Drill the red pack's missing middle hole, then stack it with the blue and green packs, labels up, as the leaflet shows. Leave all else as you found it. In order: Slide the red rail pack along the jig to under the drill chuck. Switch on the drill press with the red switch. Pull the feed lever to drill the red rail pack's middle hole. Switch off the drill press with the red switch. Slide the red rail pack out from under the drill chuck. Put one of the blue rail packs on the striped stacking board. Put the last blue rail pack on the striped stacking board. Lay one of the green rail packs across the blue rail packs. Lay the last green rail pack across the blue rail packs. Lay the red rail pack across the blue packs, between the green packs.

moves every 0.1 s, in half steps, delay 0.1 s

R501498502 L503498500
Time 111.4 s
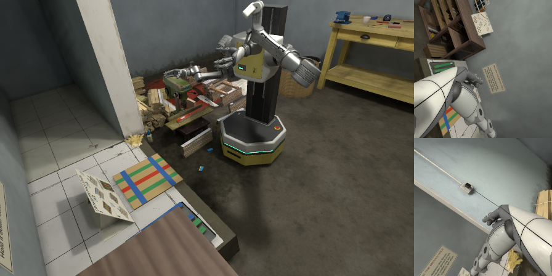C537 R418670683455496411411498545104t509490633i525612635m507613635r489613631e544691742 L507593548401497511511464593104t509510633i525388635m506387635r489387631e609605503

L502504503503502500500
L500512507507504500500
L499530516516508498500
L497546524528514497500
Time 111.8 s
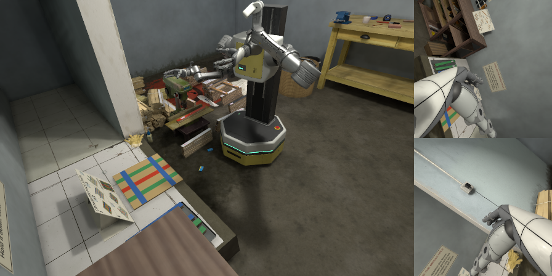C537 R418670683455496411411498545104t509490633i525612635m507613635r489613631e544691742 L507595549401497512513461591104t509510633i525388635m506387635r489387631e609606503

L501566539545520497500
R502498499 L504580551559526497500
L513586562574528497500
L517580569585528498500
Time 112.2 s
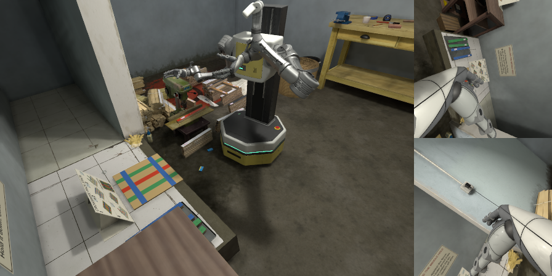C537 R418670683456496411410498545104t509490633i525612635m507613635r489613631e544691742 L507609558403492525523432570104t509510633i525388635m506387635r489387631e610619503

L524564571590526499500
L528548566590524499500e542620531
L532530558592520501500e545614539
L532514548594518501500
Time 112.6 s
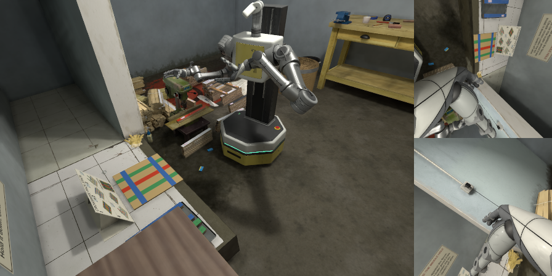C537 R418670682456496410410498545104t509490633i525612635m507613635r489613631e544691742 L511621572408475531530405512104t509510633i525388635m506387635r489387631e616644507

L532500538594514501500
L533490526594512501500
L532482514593510503500
L530476501593508503500
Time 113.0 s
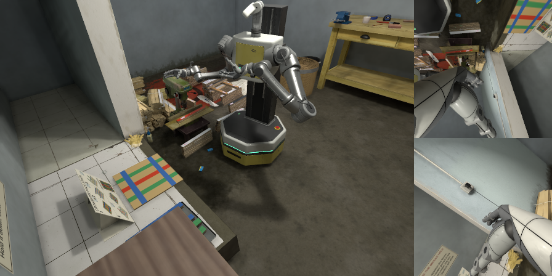C537 R418670683456496411410498545104t509490633i525612635m507613635r489613631e544691742 L518620579410459516528420448104t509510633i525388635m506387635r489387631e623666518

L529472489594506501500
L527468476596506503500
L527470461594504504500
L523472449594504504500
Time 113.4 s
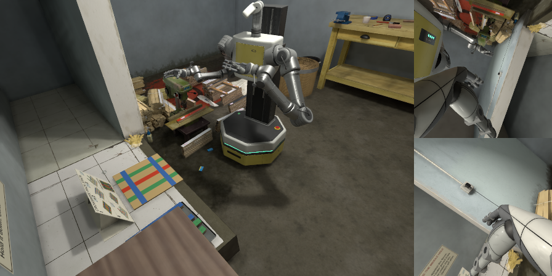C537 R418670683456496411410498545104t509490633i525612635m507613635r489613631e544691742 L524614574411456490525470408104t509510633i525388635m506387635r489387631e629684533

L522478438594504504500
L520482429595502506500
L518490418595500506500
L517498410595500506500
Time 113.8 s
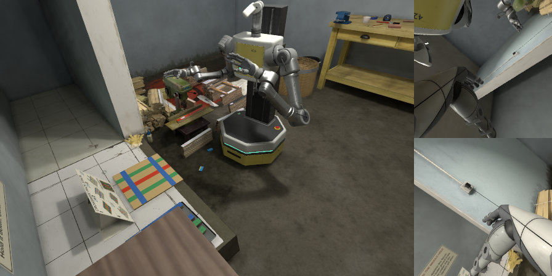C537 R418670682456496411410498545104t509490633i525612635m507613635r489613631e544691742 L528611560411470467522534409104t509510633i525388635m506387635r489387631e632696548

L514504416583500507500
L510510429568500506500
L507512441556500507500
L505514442553500506500e572442456
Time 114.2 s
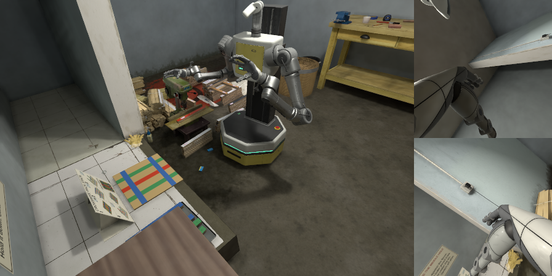C537 R418670682456496411410498545104t509490633i525612635m507613635r489613631e544691742 L530613543411489456520578440104t509510633i525388635m506387635r489387631e638698553

L505526428566498507500e591412435
L506542405581498506500e574424449
L500564390591494507500e538464480
L498572391592492508500e514488495
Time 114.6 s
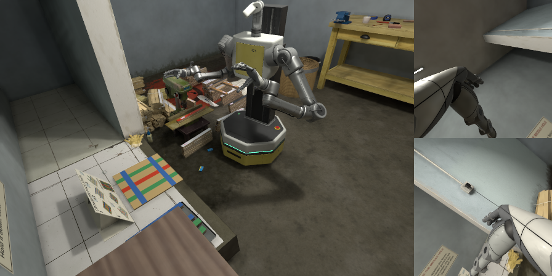C537 R418670682456496411411498545104t509490633i525612635m507613635r489613631e544691742 L531620527411508456516598486104t509510633i525388635m506387635r489387631e653685544

L494586396595490509500
L491596401593488507500e489504498
L485604407591486507500e481506494
L484610413588482503500e473506490
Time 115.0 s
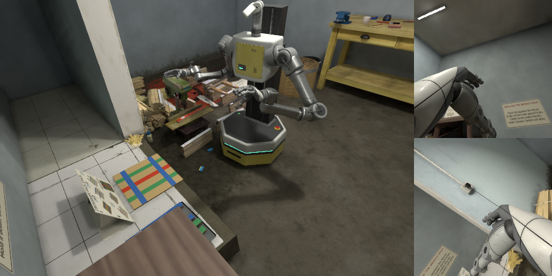C537 R418670682456496411411498545104t509490633i525612635m507613635r489613631e544691742 L529639506412530464509586550104t509510633i525388635m506387635r489387631e653685544

L484616423587478502500e463510490
L482620430585476498500e456512487
L481616440578474496500e448512486
L483606448570472494500e442510485
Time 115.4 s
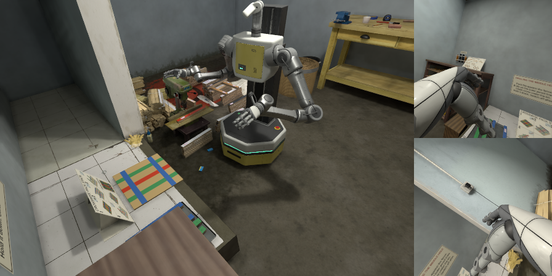C537 R418670682455496411411498545104t509490633i525612635m507613635r489613631e544691742 L526661492415546475499548588104t509510633i525388635m506387635r489387631e647687542

L489588461557472491500e445508485
L493572470546474489500e449506487
L498548480530480491500
L498528487517488493500
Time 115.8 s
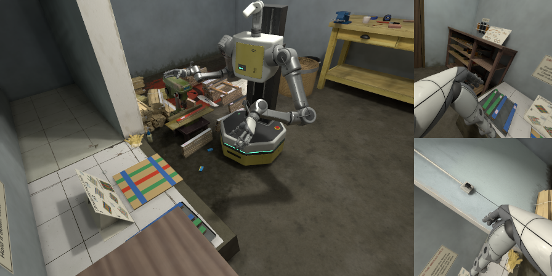C537 R418670682455496411411498545104t509490633i525612635m507613635r489613631e544691742 L524682482422560482481505598104t509510633i525388635m506387635r489387631e637689540

L501512494508494494500
L499502498503498498500
hold
hold
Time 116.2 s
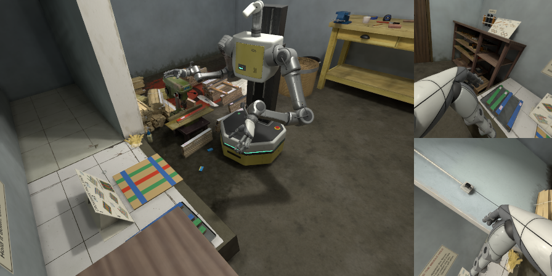C537 R418670682455496411411498545104t509490633i525612635m507613635r489613631e544691742 L523685481424563483477500597104t509510633i525388635m506387635r489387631e633689539

hold
hold
L503496500
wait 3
Lm500501500
Li498500500m499513501r500507501
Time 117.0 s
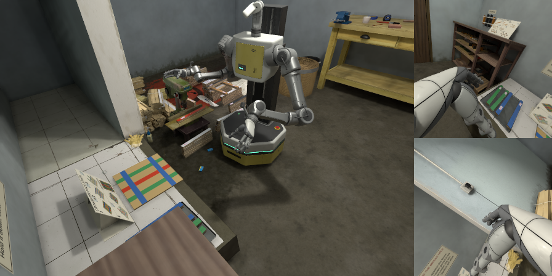C537 R418670682455496411411498545104t509490633i525612635m507613635r489613631e544691742 L524685481424563483478500597104t509510633i525388635m506387635r489387631e633689539

Li495500500m499546486r499535497
Li493500500m499557464r499565471
Li494500500m501547451r500557448
Lm501521463r500530446
